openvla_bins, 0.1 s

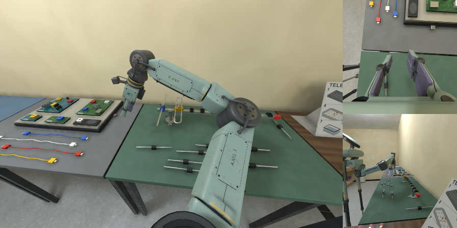R -213 -17 536, -47 69 55, 5 -60 79, 39. Base. Camera 500, 0 -79 -61

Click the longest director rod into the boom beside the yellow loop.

128 128 128 128 128 128 82 127 113 128
